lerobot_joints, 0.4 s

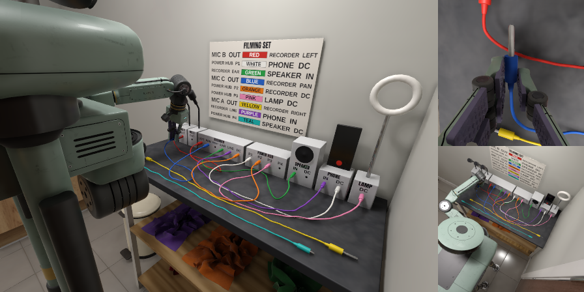R joints -86 108 80 104 -92 -97 -28, 649 316 926, 8 30 -95, 16 -94 -29, 13. Torso joints 583. Base. Camera 59 -414 1252, 73 58 -37, 63 -78 3
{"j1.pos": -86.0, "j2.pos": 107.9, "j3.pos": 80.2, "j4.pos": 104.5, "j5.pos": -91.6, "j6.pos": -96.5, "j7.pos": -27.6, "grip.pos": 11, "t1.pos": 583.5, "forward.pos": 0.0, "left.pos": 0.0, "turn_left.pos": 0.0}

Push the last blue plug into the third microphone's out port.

{"j1.pos": -82.7, "j2.pos": 106.2, "j3.pos": 82.4, "j4.pos": 105.2, "j5.pos": -88.7, "j6.pos": -94.6, "j7.pos": -23.5, "grip.pos": 0, "t1.pos": 583.8, "forward.pos": 0.0, "left.pos": 0.0, "turn_left.pos": 0.0}
